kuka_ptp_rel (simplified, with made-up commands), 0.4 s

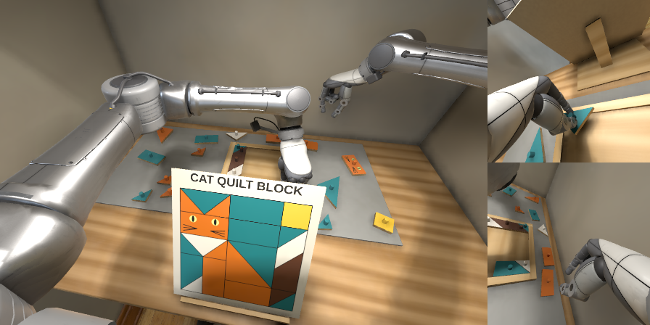R joints 90 58 -82 88 104 -48 -5, 757 -174 190, 0 0 -100, 63 78 1, 11, tips 15 31 134, 16 70 136, 7 47 80, -11 43 71. L joints 84 29 -73 96 123 -79 -77, 498 -55 79, 0 1 -100, 91 41 0, 1, tips 16 -38 134, 17 -62 136, 7 -49 68, -11 -47 60. Torso joints 637. Base. Camera 137 11 542, 69 11 -71, 16 -99 0

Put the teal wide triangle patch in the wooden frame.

R: PTP_REL {A1 0.07, A2 0.01, A3 -0.02, A4 0.15, A5 -0.09, A6 0.02, A7 0.20}
R: GRIP(10.6)
L: PTP_REL {A1 -1.80, A2 -1.11, A3 -0.72, A4 -1.16, A5 -1.32, A6 -0.10, A7 -1.65}
L: GRIP(0.4)
